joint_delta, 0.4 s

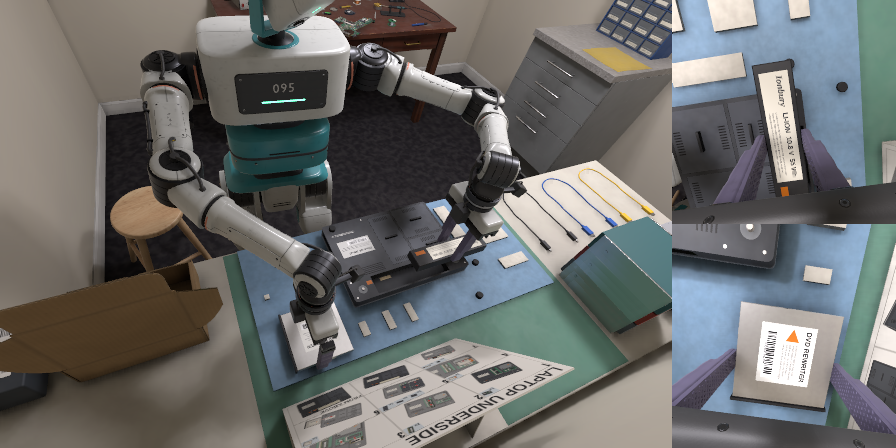R joints 87 1 -98 47 -86 82 -49, 580 -30 892, 0 0 -100, 100 9 0, 127. L joints 76 60 -70 95 -96 99 129, 477 348 962, 0 -1 -100, 100 9 0, 49. Torso joints 385. Base. Camera 850 -126 1631, -58 25 -77, 28 95 9

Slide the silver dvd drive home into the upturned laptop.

R535574504696499508615483 L501500501501501501501489 B500500500
